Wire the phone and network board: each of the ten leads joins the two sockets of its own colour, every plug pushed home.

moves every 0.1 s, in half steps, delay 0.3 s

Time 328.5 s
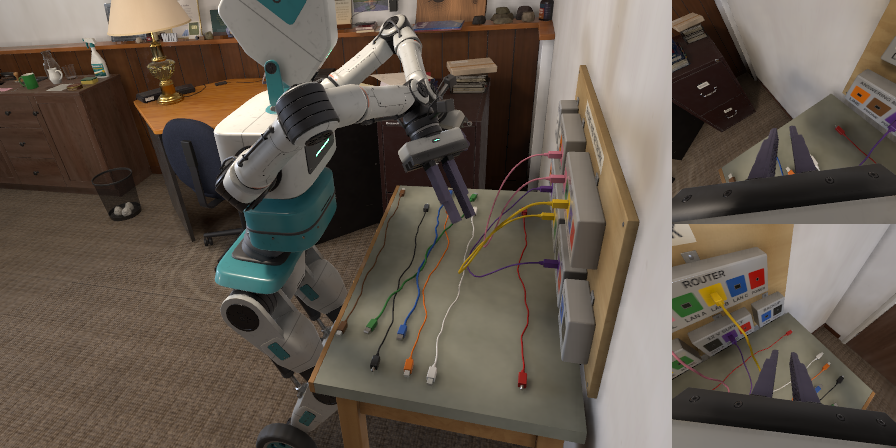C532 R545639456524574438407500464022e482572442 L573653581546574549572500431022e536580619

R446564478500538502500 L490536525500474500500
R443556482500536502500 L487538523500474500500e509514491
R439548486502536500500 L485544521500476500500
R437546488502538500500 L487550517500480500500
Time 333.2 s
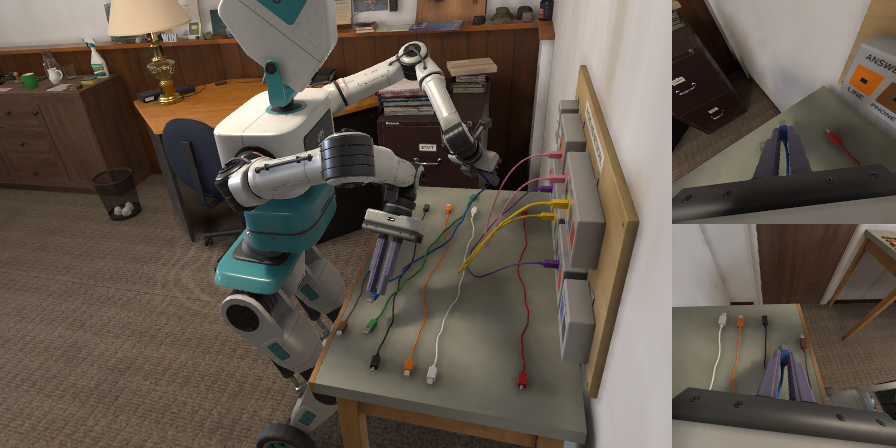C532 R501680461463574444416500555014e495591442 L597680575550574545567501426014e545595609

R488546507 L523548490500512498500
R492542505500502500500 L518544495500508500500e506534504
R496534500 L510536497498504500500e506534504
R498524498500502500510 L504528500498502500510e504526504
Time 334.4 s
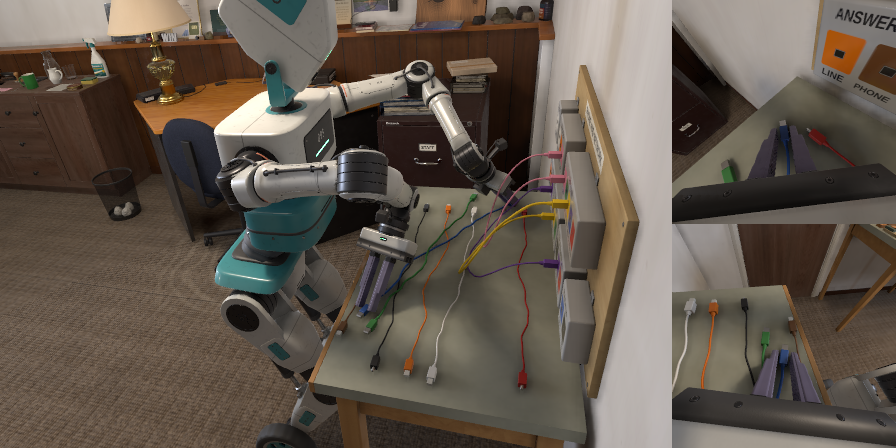C532 R495694465459574447421500561022e500600444 L608694570557574536553501415022e548608608

R500472500 L496452502500498500500
R500464498e490472499 L479452511500488500500
R502464494 L459466523500478500500
R505472482500496502500 L444482532500472500500
R506480470500492502500 L434496534500468500500
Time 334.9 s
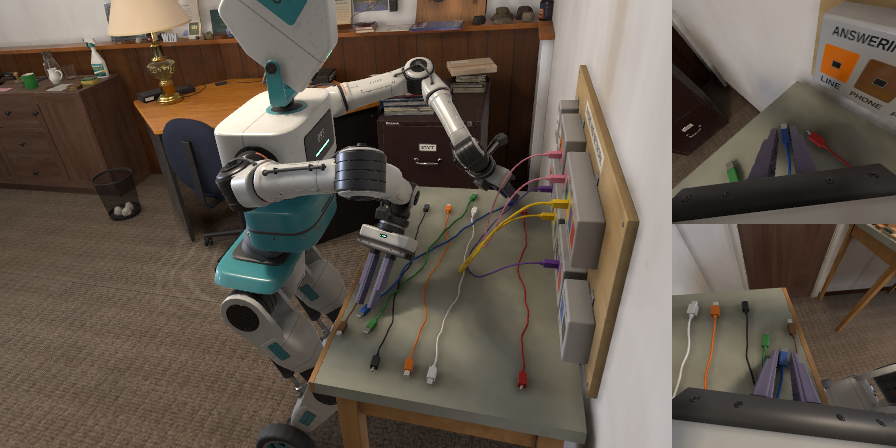C532 R495691465459574447421500561022e499598444 L608689570556574536554501416022e548605609

R507490461500490500500 L430500533500466500500
R509496459500490500500 L432500531500466500500
R510500463500492500500 L443500524500472500500
R506500472498492500500 L459502517502482502500
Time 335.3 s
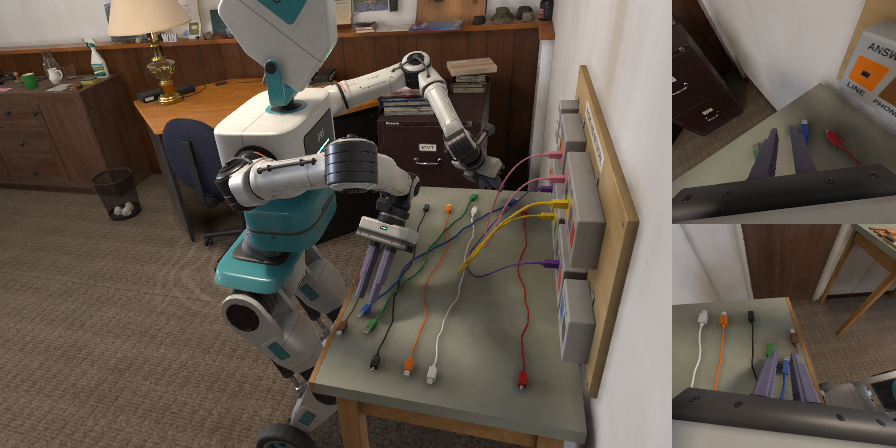C532 R496685461460574446419500559022e496593441 L596684576548574546569500428022e547603611

R503500484 L479502509502490502500
hold
hold
hold
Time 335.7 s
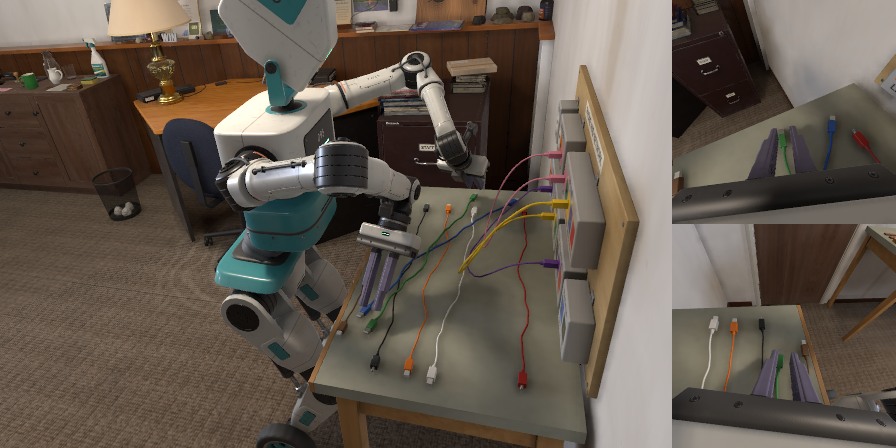C532 R498684454464574444415500553022e492593437 L584684581538574555582500443022e547603612

R500514502 L500514498
R500528500 L500528498
R500534500 L500534500
R502532500 L500532500
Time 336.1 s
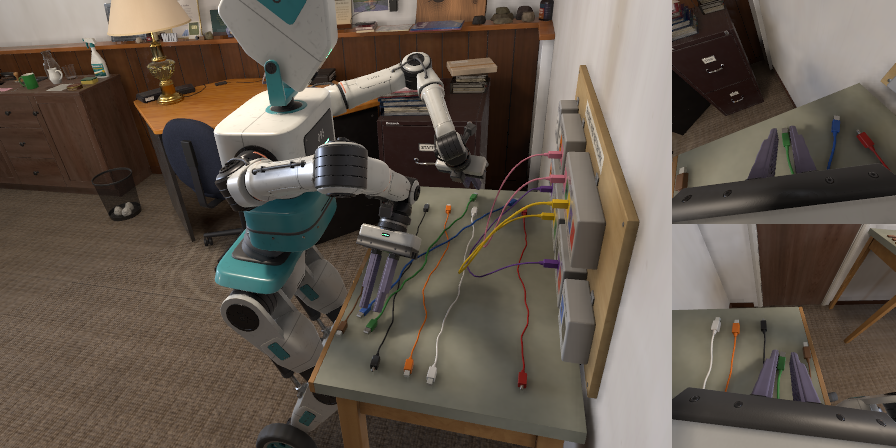C532 R498685453465574443415500553022e492593437 L583685582537574556583500445022e547604611

R500530500 L500528500
R500524500 L500524500
R500514500 L500514500
hold
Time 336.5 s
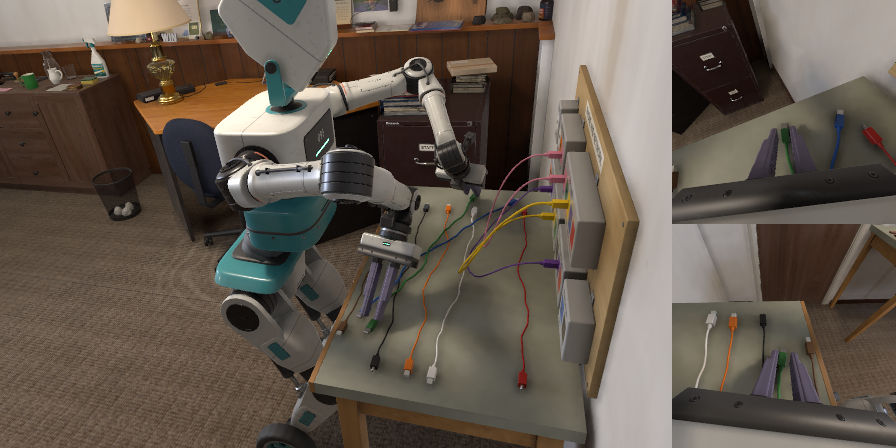C532 R498691453464574443415500553022e494597437 L583691582537574556583500445022e548607610

R500500500502500500500
R500500500502500500478 L500500500498500500478
hold
L500500500500500500500
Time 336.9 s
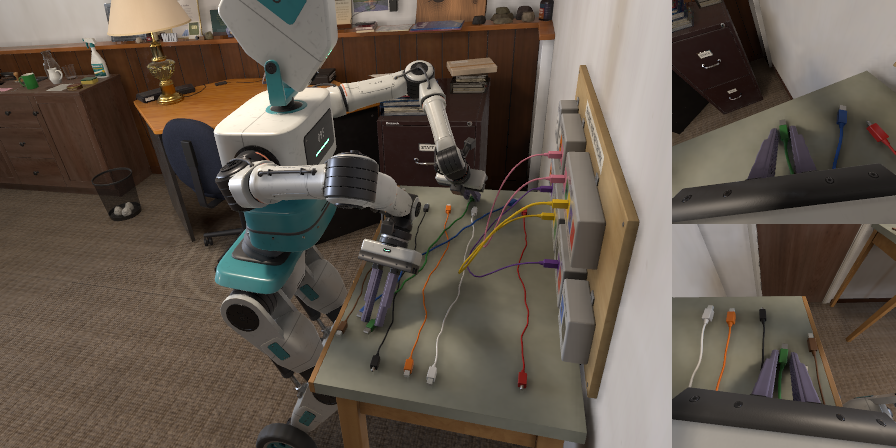C532 R498695453464574443415500553022e495599437 L583694582537574556583500445022e548609609

hold
hold
hold
hold
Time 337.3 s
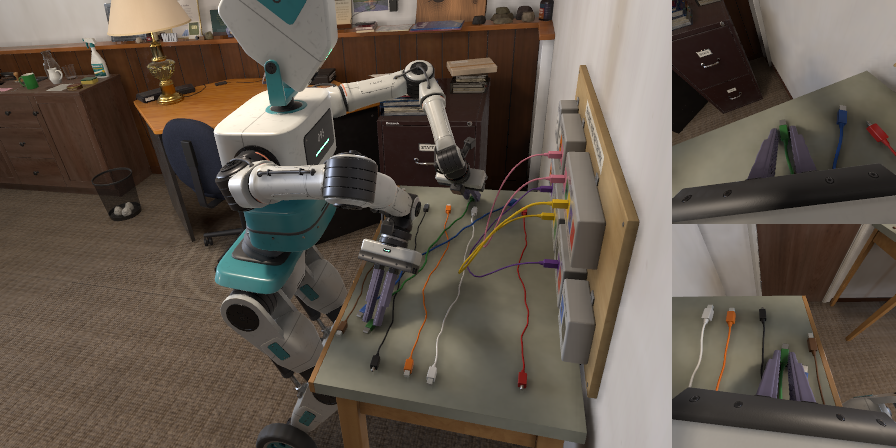C532 R498695453464574444415500553014e495599437 L583694582537574556583500445022e548609610

hold
R500472502 L500472498
R502442502500498500500e482458497 L500440494
R508418499500492500500 L499416488500504500500
R518410495498486500500 L499410478500510500500e488448503
R527422490498478500500 L497416460500520500500e487448493
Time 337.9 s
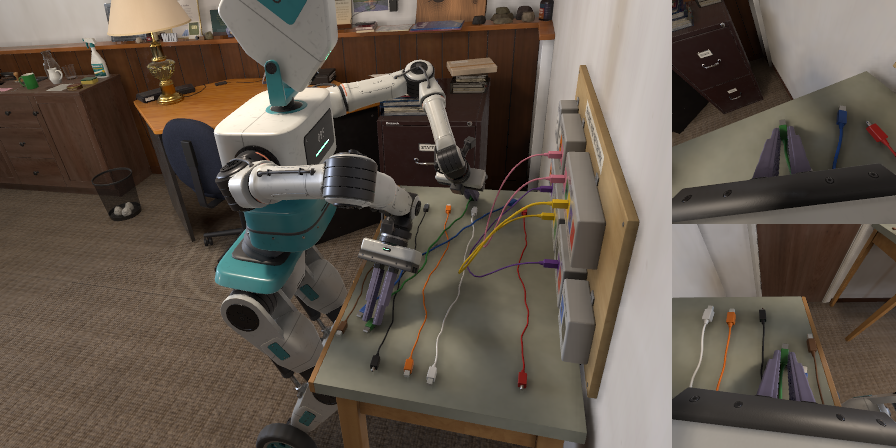C532 R498692453464574444415500553014e494598437 L583692582537574556583500445014e548608610

R537438486498470500500 L498430442502530500500
R543452483498464502500 L497442432502534500500
R543462485500464502500 L495448430500536500500
R543464489500464500500 L493450428500536500500
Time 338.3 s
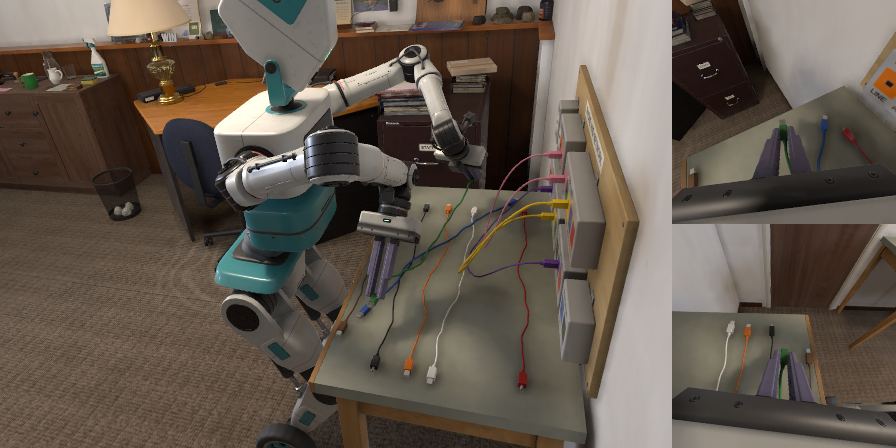C532 R502674452471575440410500543014e488586436 L583674576542575552578500438014e545597611

R544464491500464498500 L491450426500536500500
R546466493500466498500 L489450425500536500500
R546466495500466500500 L487450425500536500500
R544464497500464500500 L485452423498536500500
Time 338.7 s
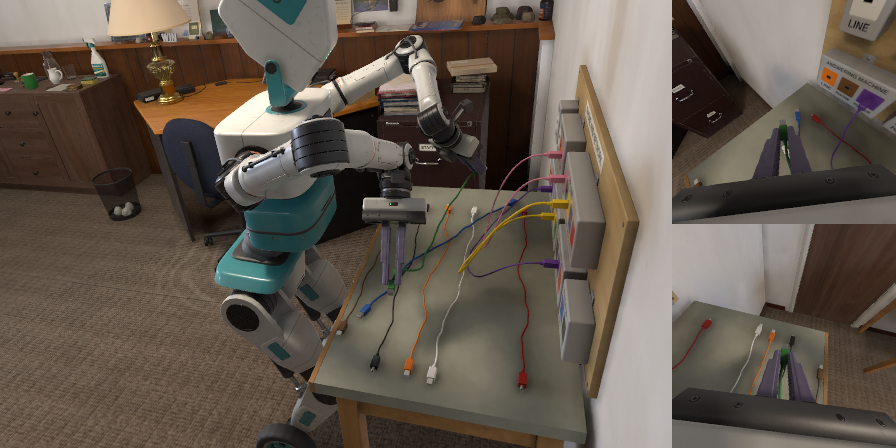C532 R511665449488575434401499517014e484581436 L582661561554574539558500419014e543590606

R544464499500464498500e474482494 L483452423498536500500
R544466503500464500500 L481450423500536500500
R542466505498464500500 L479450421500536500500
R543464507500466498500 L477450419500536500500
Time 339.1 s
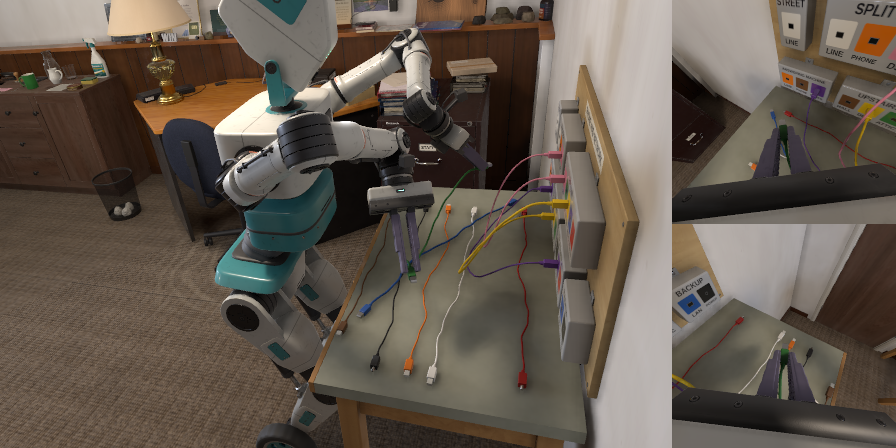C532 R521657448507575434401500490014e479578434 L578650544563574523534500406014e541584602

R541464507500466500500 L475450420500534500500
R541464509500464500500 L473450422500534500500
R541466513500464498500 L473450420498536500500
R539466515500464498500 L489450419498534500500
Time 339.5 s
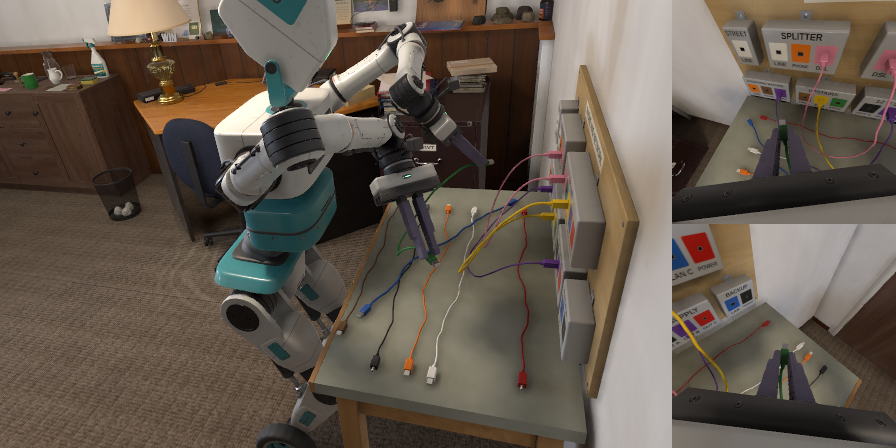C532 R531649449525574438407500463014e474576432 L574639526567574505506501400014e539580597

R537464518500466500500 L511452421498530500500
R537464518500466500500 L542464435500522500500
R535466520500464500500e477500487 L569478451500512498500
R534466522500464500500e477500487 L582494464
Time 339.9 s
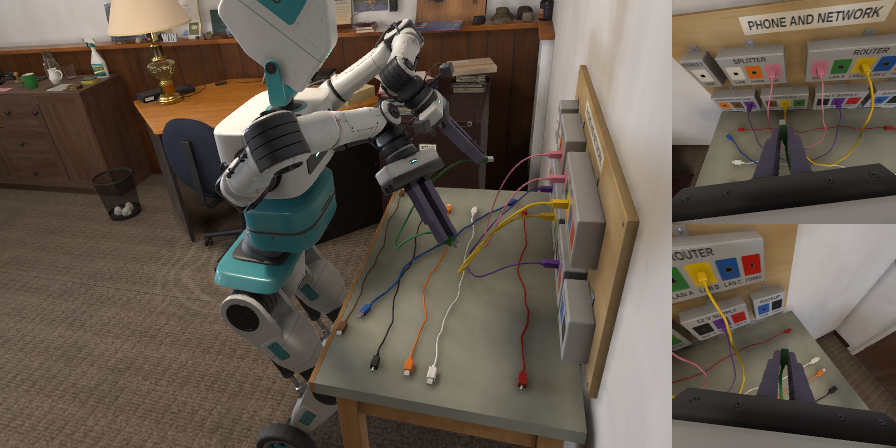C532 R540641452541574447421500439014e468576428 L569627508565575487480500402014e536577591

R534466524500464500500e483504489 L578512475
R540466527500464500500 L555548484
R548466531500466500500 L530578492
R565470536500470500500 L514592499
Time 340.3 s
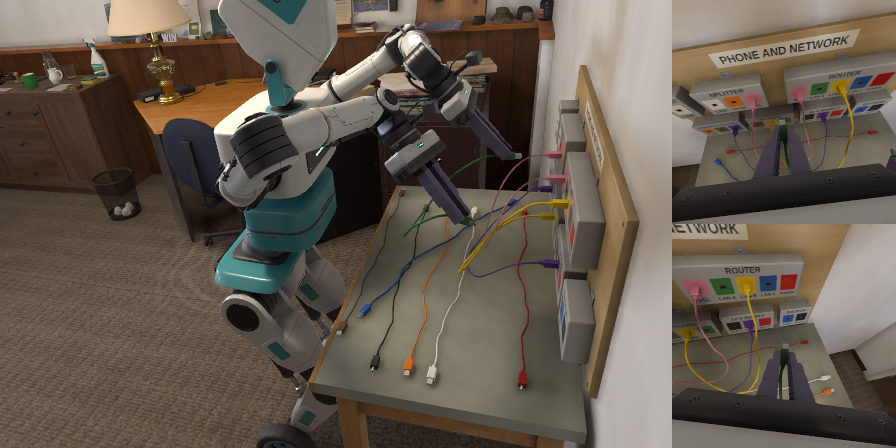C532 R548633456553574460440500420014e464576426 L581622496563575480469501405014e537579584

R581476539500474498500 L508594499
R590488534500484498500 L508592499
R594498528 L510588497
R587508516e559502542 L514582495
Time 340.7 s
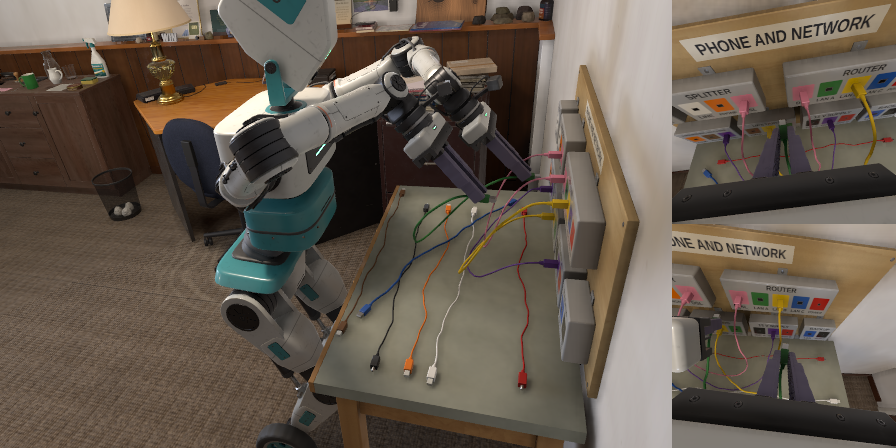C532 R559626463562575475462500407014e465576426 L590637493564574480470501405014e540587582

R576516505e548508535 L518574495
R562520492e538514522 L526558492
R547520487e527516512 L531542490
R527514490e512510505 L522522493
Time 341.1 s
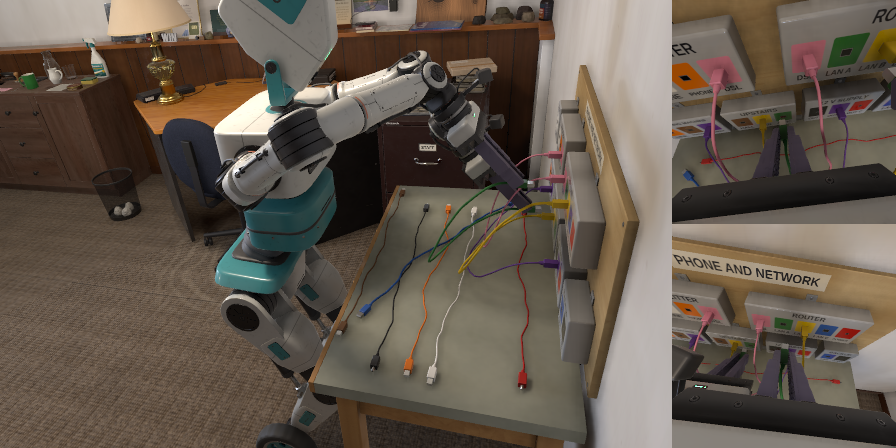C532 R579625469563575479469500405014e479577435 L592656493564574480470500405014e543596581

hold
hold
R498498500
L500502500
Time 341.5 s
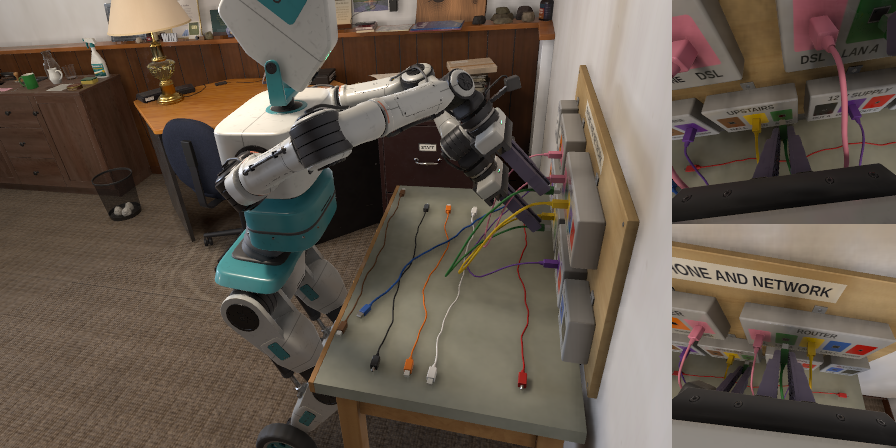C532 R590629467564574479469500405014e485579438 L598666491564574480470500405014e544602578

hold
hold
hold
hold
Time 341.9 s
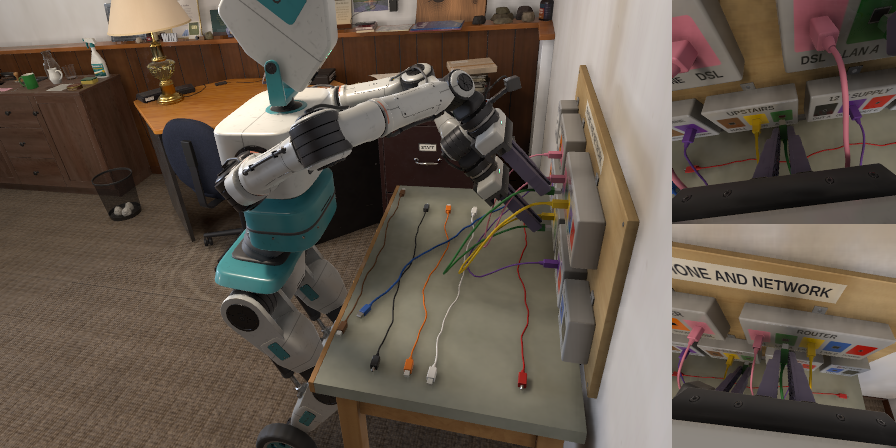C532 R590629467564574479469500405014e485579438 L598666491564574480470500405014e544603578

hold
hold
L502498500
R506500500 L506498498
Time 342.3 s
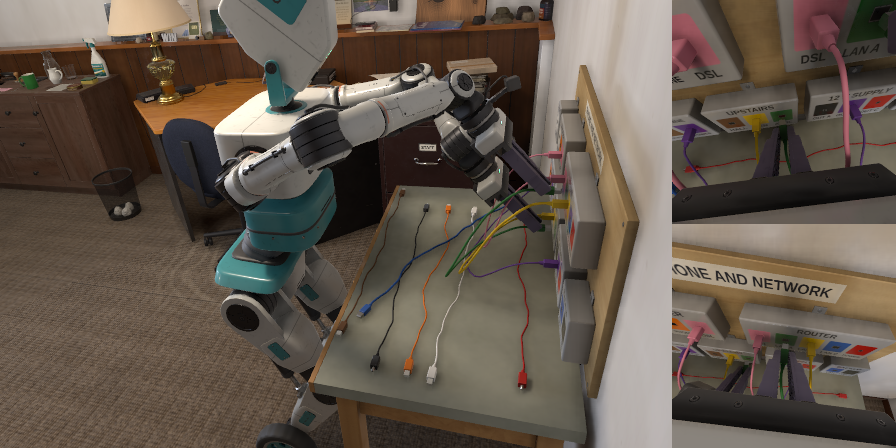C532 R590629467564574479469500405014e485579438 L598666491564574480470500405014e544603578

R510500497 L508500497
R510500497 L510502497
R510500497 L510500497
R510500497 L508500497
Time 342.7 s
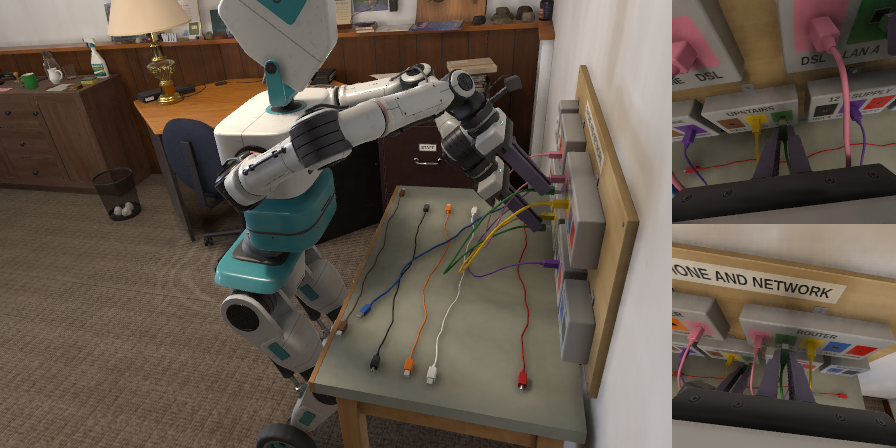C532 R590629467564574479469500405014e485579438 L598666491564574480470500405014e544603578

R510500497 L510500495
R510500497 L512500497
R512500495 L512500497
R514500495 L516500495
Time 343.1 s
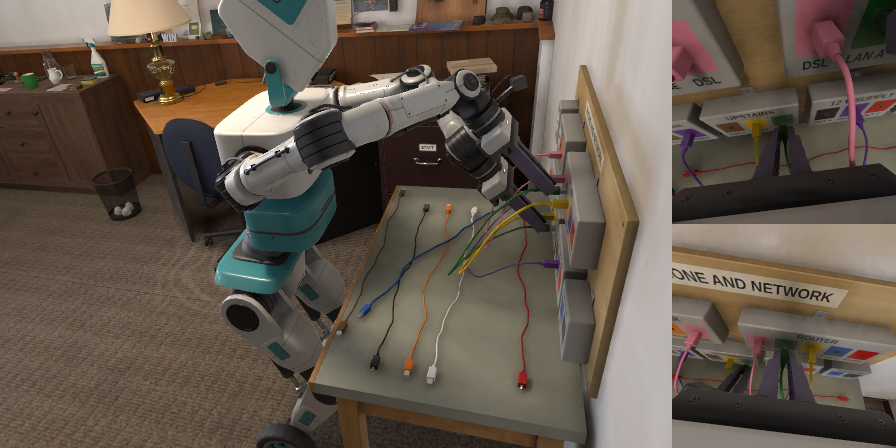C532 R593629466564574479469500405014e487580440 L600666490564574480469500405014e544603576

R516500495 L518502495
R518500493 L518502495
R522500493 L522502495498502498500
R524500492 L526502492
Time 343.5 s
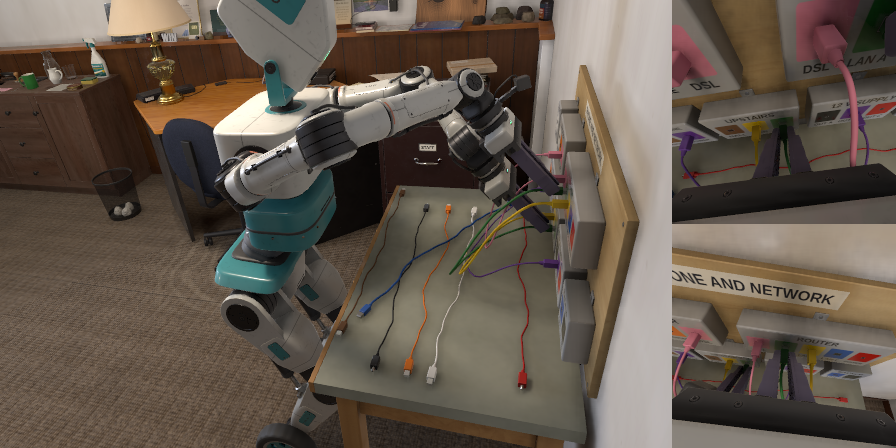C532 R594629466563575479469500405014e488581440 L601666490563575480470500405014e544604576

R527500490 L530502492
R531500490 L530502492
R529500490 L528502492498500496500
R527500490 L530502492
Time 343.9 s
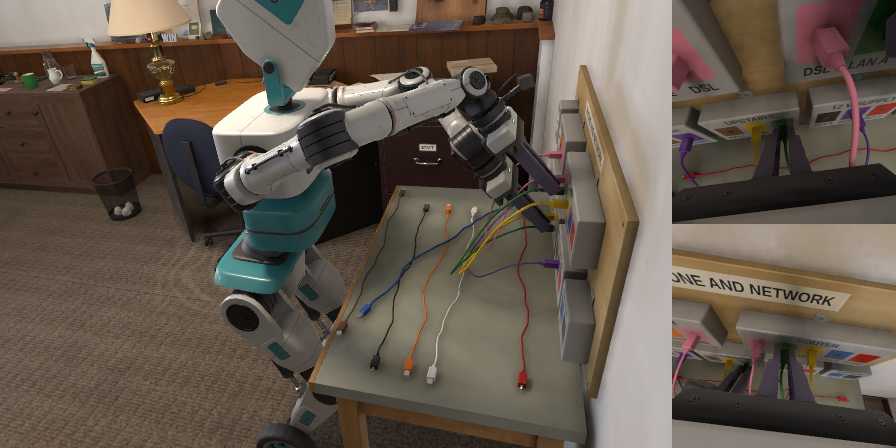C532 R594629466562576479469500405014e489581441 L602666490563575480469500405014e544604575

hold
hold
R516502495 L516502495
R504502498500500494511 L504502500498500496511
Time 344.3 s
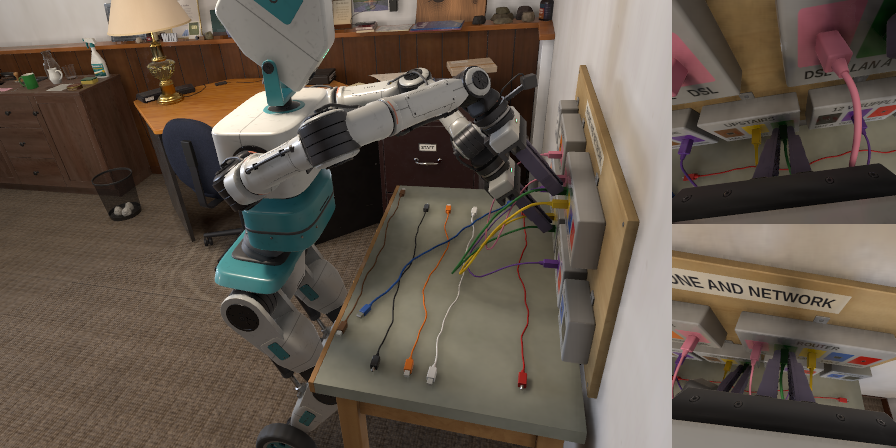C532 R595629465562576480469499405014e490582442 L603666489562576481469501405014e543605574

R502500498 L502502500498500496500
hold
R504500498
hold
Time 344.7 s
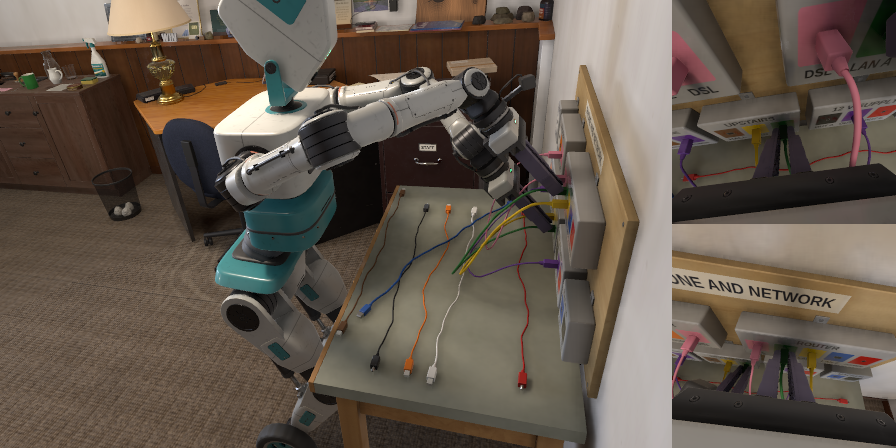C532 R595629465563575480469500405014e489581441 L603666489563575480469500405014e544604575

hold
R496496502 L496496502
R476480508 L476480508
R455464513 L451458515
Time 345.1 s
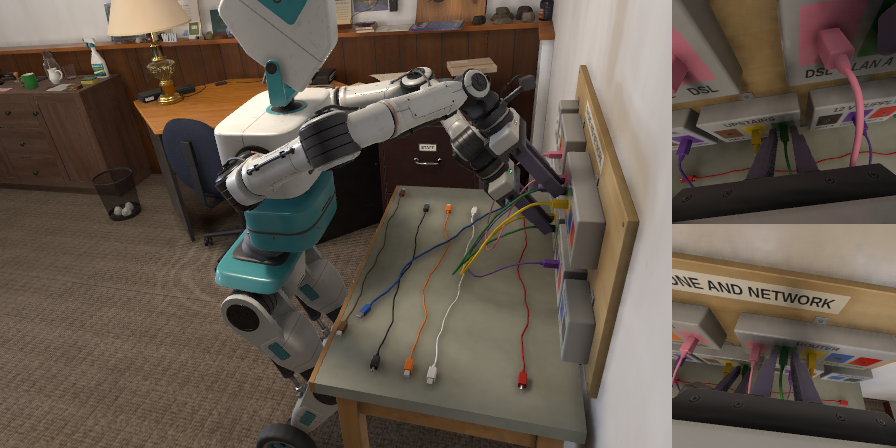C532 R596629465563575479469500405025e488581440 L603666489564574480469500405025e544604575

R437452516500504500500 L433442520
R427458511500508500500 L427438523e490442529
R426482497500518500500 L425438523e488444527
R427504483500528502500 L423438525
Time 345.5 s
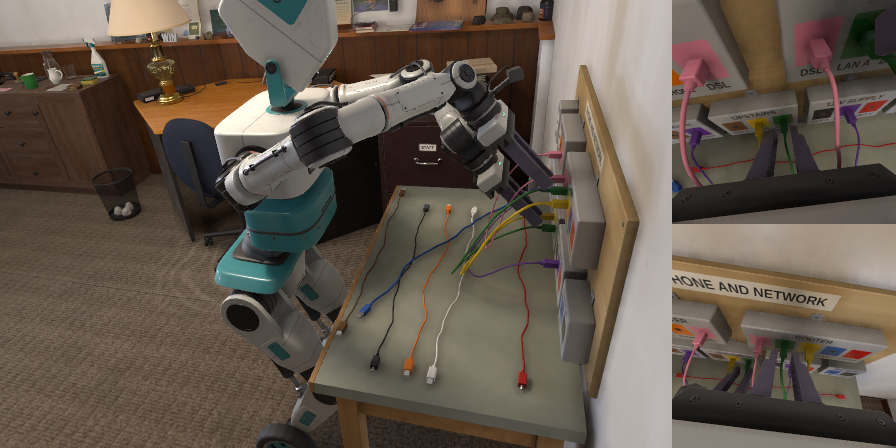C532 R588623467564574479469500405025e485579439 L596660492564574479469500405025e544600579

R432520476500532502500 L426438531500496502500
R436528474500534502500e480486499 L430442537500490502500
R438528472500534502500e484486501 L447456548502478502500
R438528474500532500500e488490499 L464474559502468502500
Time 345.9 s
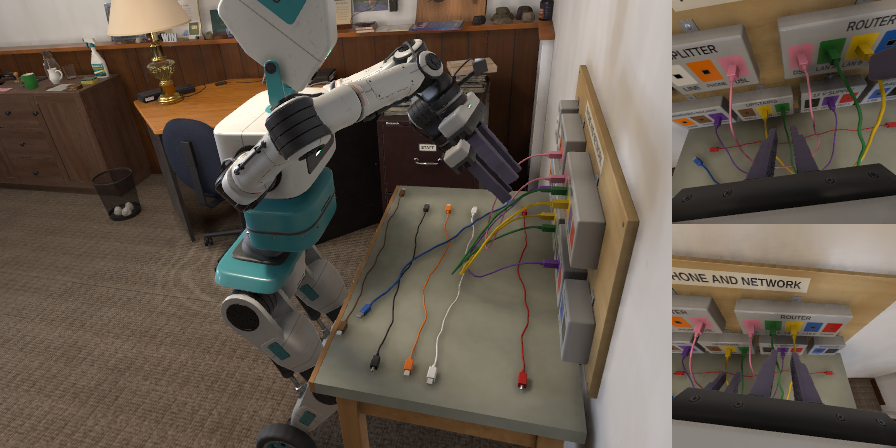C532 R572620466560574469454500411025e477573436 L579646497564574479469500405025e542589585

R440530472500532500500e490494497 L478488560500464500500
R442530470500532502500e492498499 L488496557500462500500
R446530468500532502500 L494502555502462502500
R449532463500532500500 L496504554502464502500
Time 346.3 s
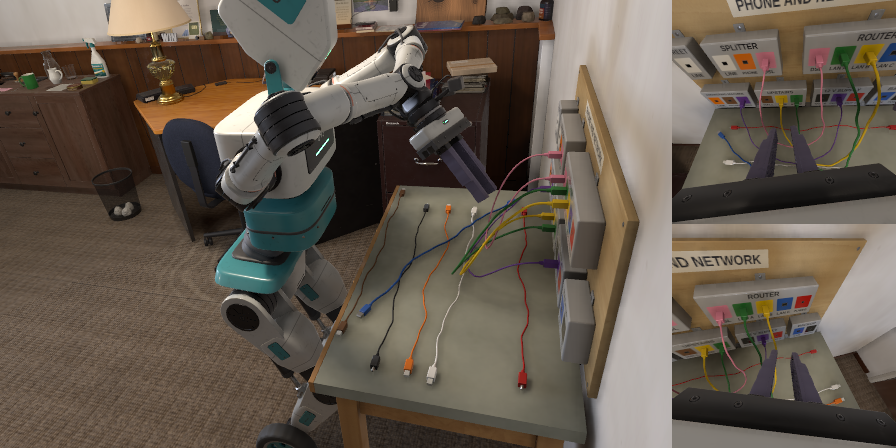C532 R558627460551574456433501425025e473571436 L569638509566574491487500401025e538580588

R455532461500532500500 L498506554500464500500
R459532459502534500500 L498510556500464498500e490484501
R465534456502534500500 L502512558498464498500e484474505
R469536452500532500500 L504514560498464498503e487478509
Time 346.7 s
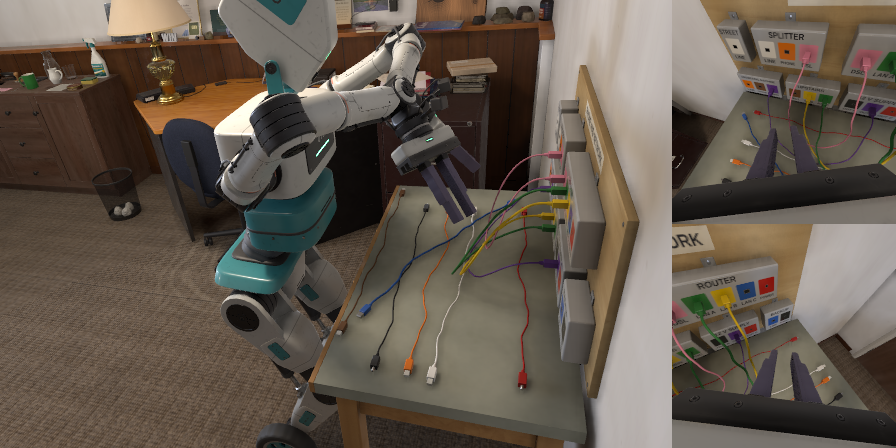C532 R546634452538574445417501444025e471571435 L567638521566575510515500401025e537578587

R475534450500532500500 L508520564498464498500e497492514
R478534447500532498500 L514524567496464498500e507504522
R482536445500532498500 L523528571494466496500
R484536443500532498500 L527532572494466494500
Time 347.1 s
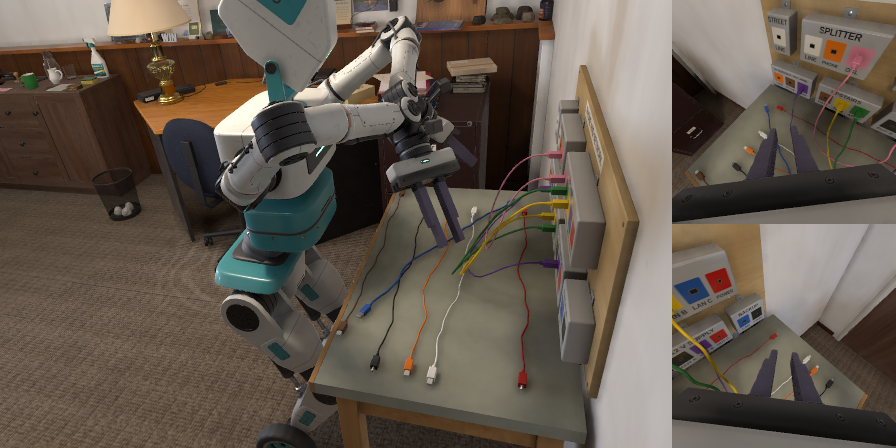C532 R539641442524574437406502467025e472573432 L568641534562574527542498409025e534574589

R488540445500530498500 L529534572496464494500
R494544446500530498500 L529534570496464494500
R509550447500528498500 L534540564494466494500
R523554450500524498500 L542548557494468496500
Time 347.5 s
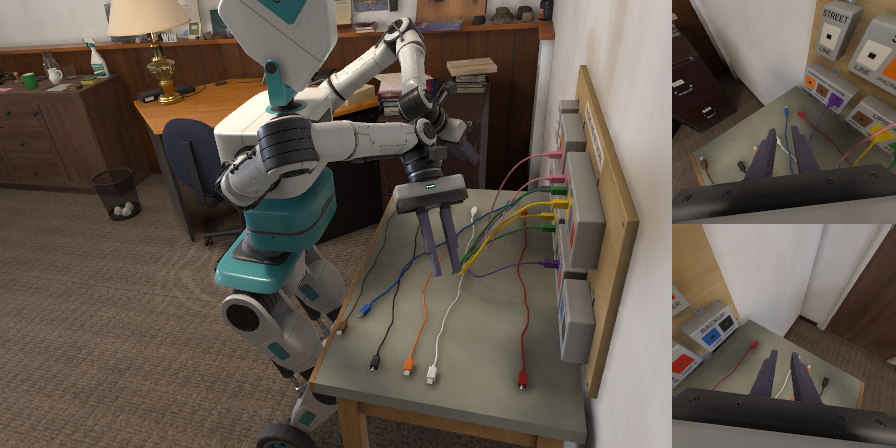C532 R535649430509574433400504491025e473577430 L573648550556573539565492424028e537576595

R535556460500516498500 L553554539496474496500
R546552471500508498500 L559558516496482496500
R555548476e541546509 L562556494498492498500
R557548480500500500500 L561554482
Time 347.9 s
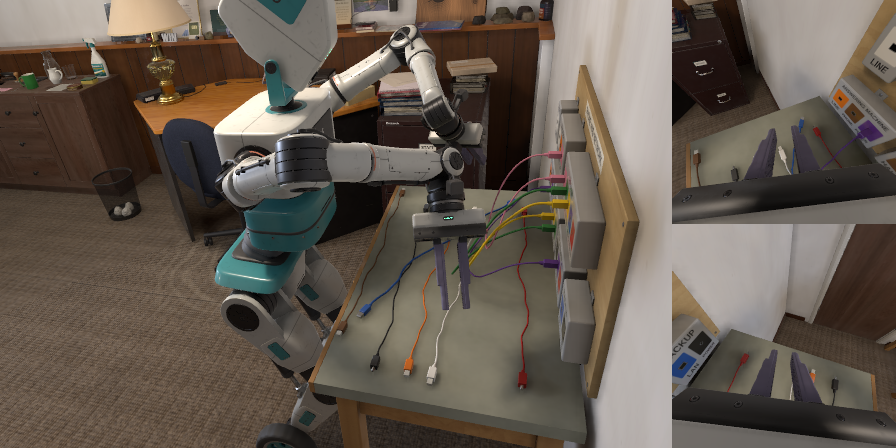C532 R538661418496574433401505512025e478584428 L582657564546573550582487444028e540583601

R557548482 L563552476500500498500
R559544484e540546521 L562550472
R559544484e535558518 L562550472
R555546482e536552524 L560550472
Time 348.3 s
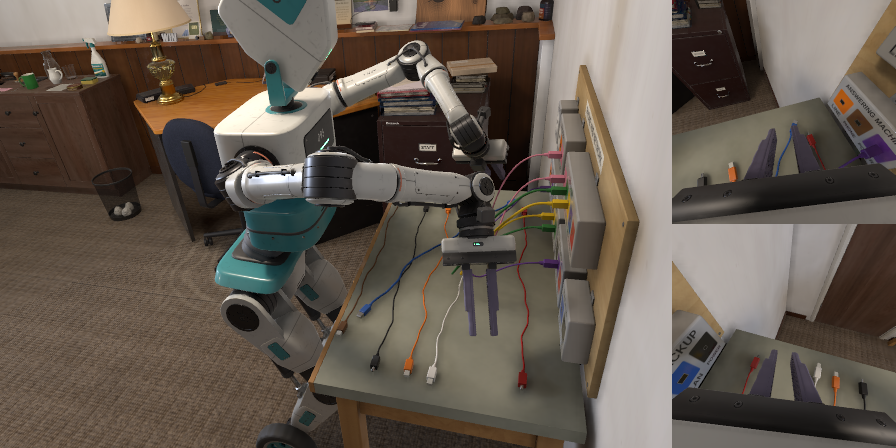C532 R549672413493574433401504515025e487594431 L595670562544573552585485450028e544592596

R547538485 L551542477
R536526492 L539532481
R520512497 L521516489
L508504495
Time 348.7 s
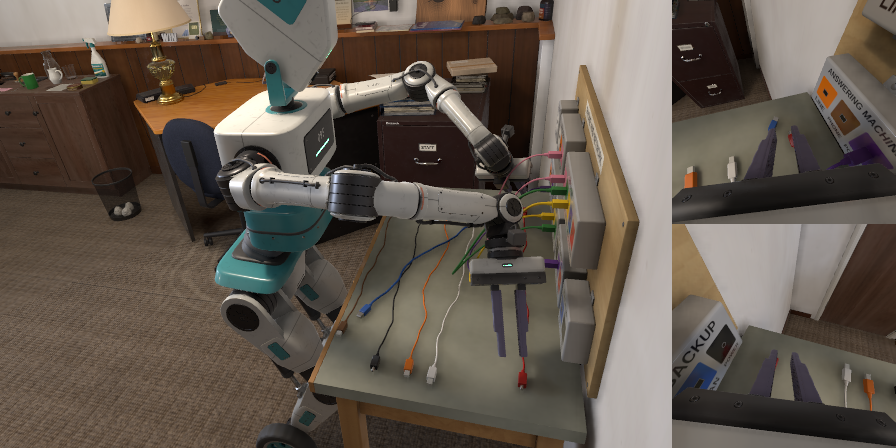C532 R561682409493574433401504515025e496605437 L609681557544573552585485450028e546603585

hold
R500500500
hold
R500502500 L500502498
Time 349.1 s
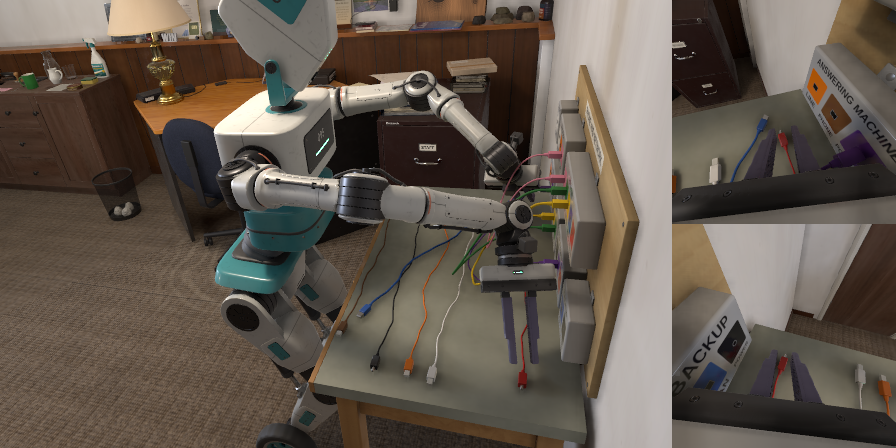C532 R565684408494574433401505514025e500609440 L613684555544573552585484449028e546609580

R500514500 L500514498
R500528500 L500528500
R500534500 L500534500
R500532500 L500532500
R500528500 L500528500
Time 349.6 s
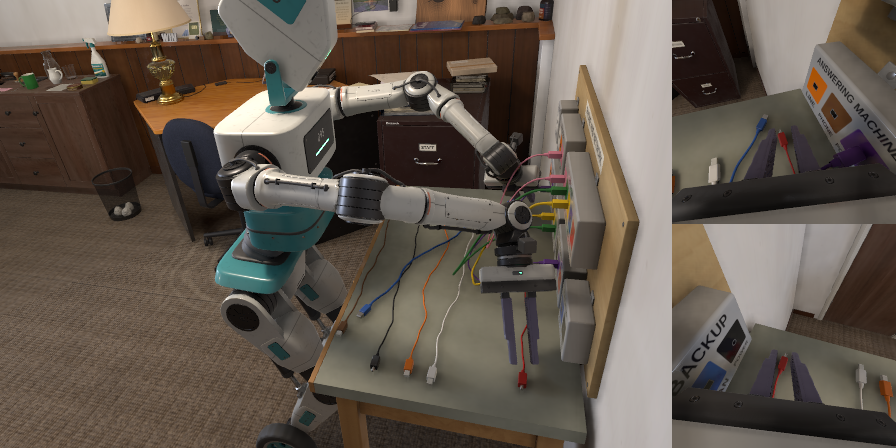C532 R565686408494574433401505514025e500610440 L613685555545573551585484449028e546609580

R500522500 L500524498500502500500
R500514500 L498514498
L498504500
hold
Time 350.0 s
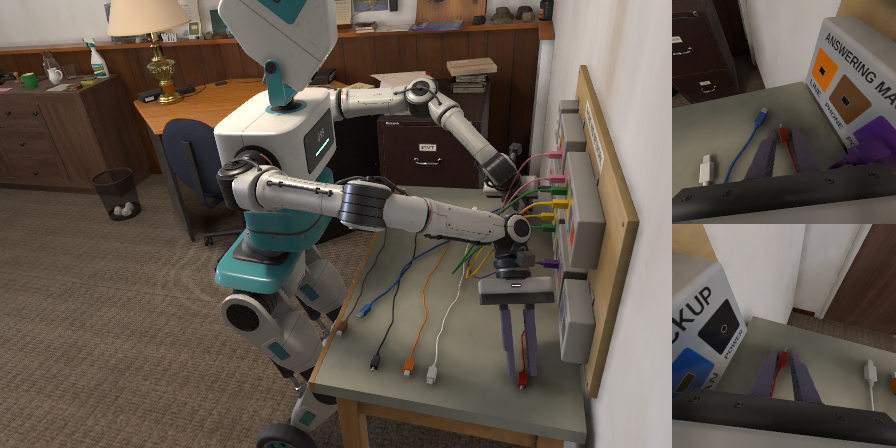C532 R565693408494574433401505514025e501614441 L613692555544573552585484449028e546613579

R500500500502500500475 L500500500500500500472
hold
hold
hold
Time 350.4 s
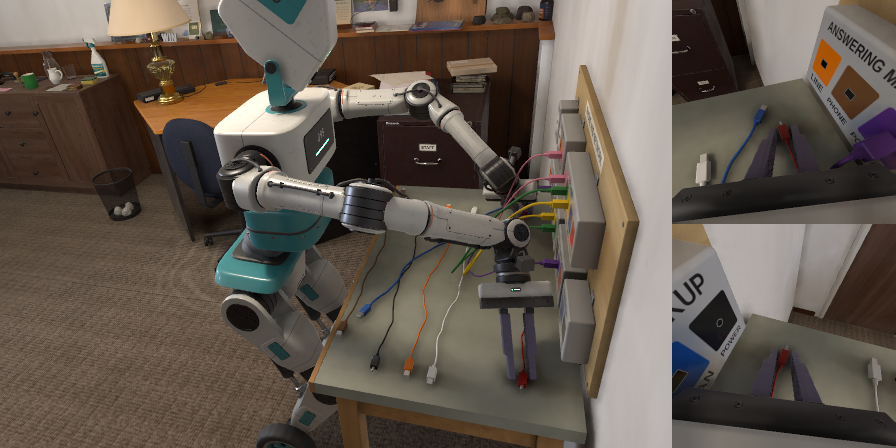C532 R565695408494574433401505514025e501615441 L612694555545573551584484448028e546614579

hold
hold
hold
hold
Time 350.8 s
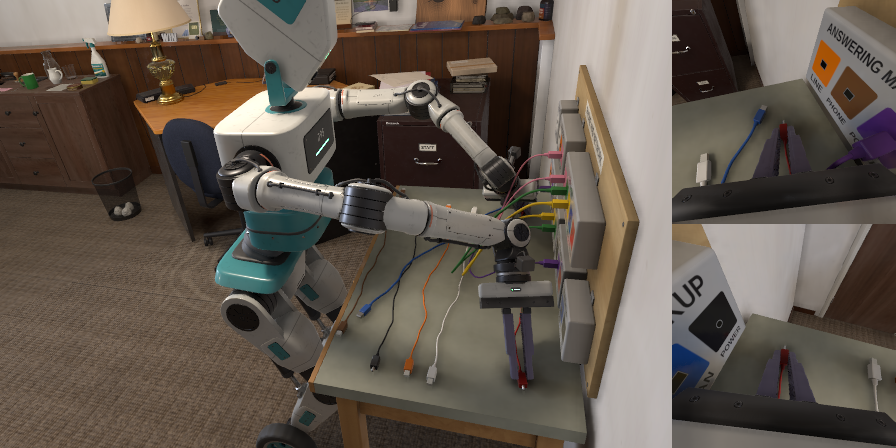C532 R565694408494575434401505514014e501615441 L612694555545573551584484448014e546614579

R488474505 L494488504
R475448510 L486472507
R455432515 L478454507
R439432520500500502500 L470446508500498502500
R426446529 L461448513
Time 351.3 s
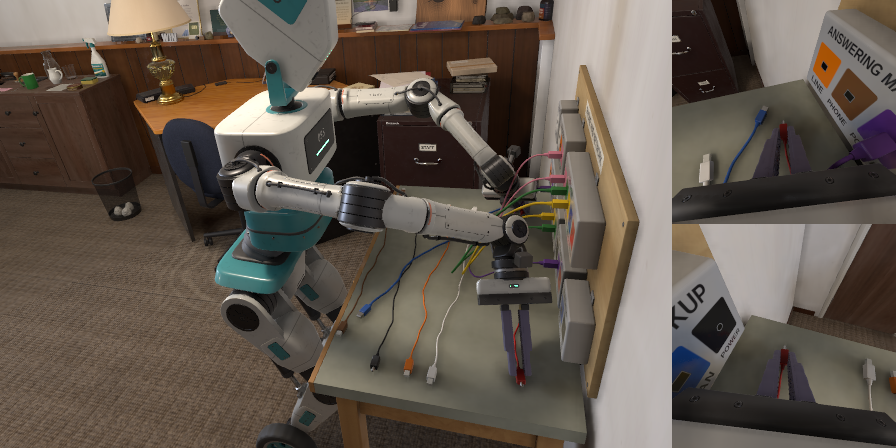C532 R563691409495575434401505514014e500613440 L612692555545573551584484448014e546613580

R414466536500500504500 L451454513502498504500
R408476538500498506500 L441466514504498506500e493460520
R408478538500496506500 L437478514504498506500
R420472537500488506500 L433484516504498506500
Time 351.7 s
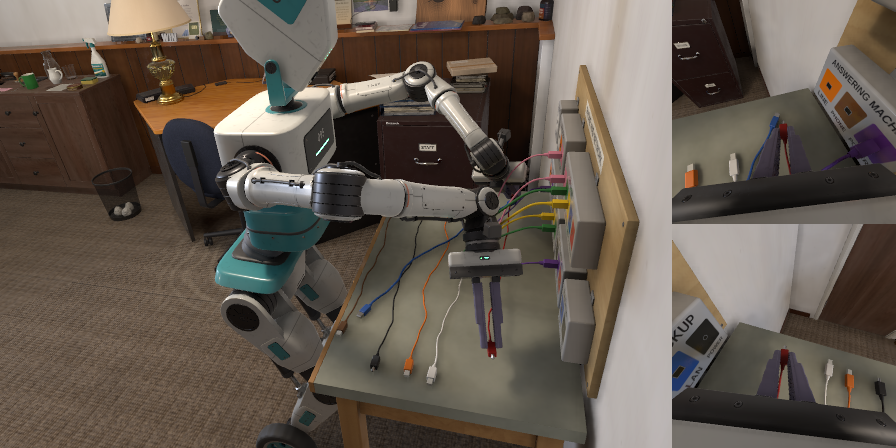C532 R549678414495575434401505513014e490601431 L604681558544574551584485449014e547604586

R438462536500480506500e457468483 L431486515505498508500
R468458528498472504500 L433486514505498508500
R497458520498468504500 L433484512505500508500
R519460517500466502500 L434480506505502508500
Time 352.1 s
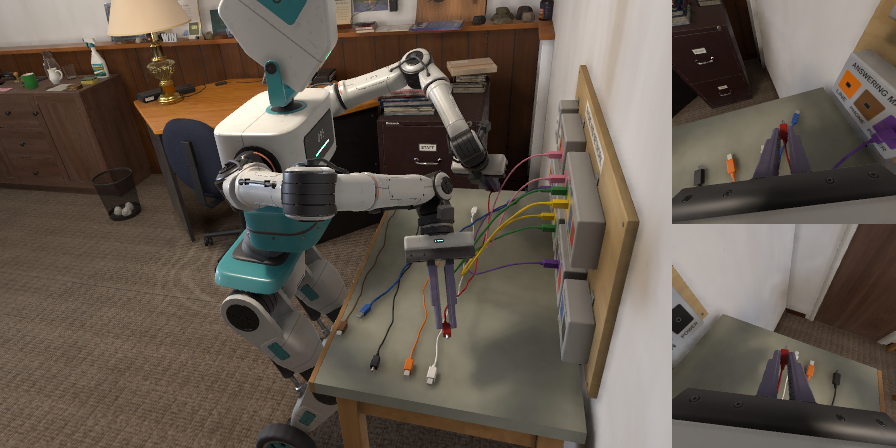C532 R530670424500575433400502502014e476593423 L588675561540574554585491449014e545595592

R531460514500464502500 L440472498505506508500
R537462514500464500500 L447464485504512506500
R541464513500464500500 L458458475502518504500e479456485
R543464515500464500500 L474456466502522504500e473446480
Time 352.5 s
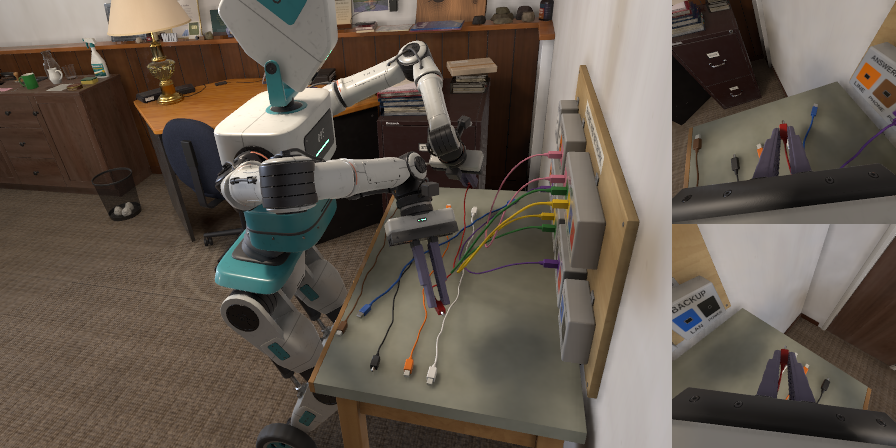C532 R531662428514574435402500479014e471590422 L575672563538574555585496447014e544592594

R543462515500466498500 L489454459502522504500e477458482
R543462517500466498500 L499456456500524502500
R541464519500464500500 L505458454500524500500
R540464521500464500500 L507460451500524500500
